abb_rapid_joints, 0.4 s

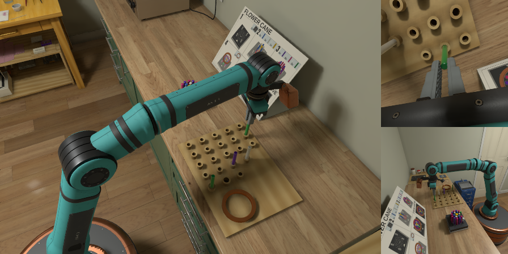R joints -17 18 70 0 92 17, 809 224 115, 0 0 -100, 0 100 0, 11. Camera 444 -363 861, 15 62 -77, 97 -24 0
MoveAbsJ [-16.6,18.4,69.8,0.0,91.7,16.6], vmax, fine, tool0;
g_MoveTo 10.7;

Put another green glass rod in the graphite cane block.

MoveAbsJ [-18.5,19.2,59.5,0.0,101.2,18.4], vmax, fine, tool0;
g_MoveTo 0.0;
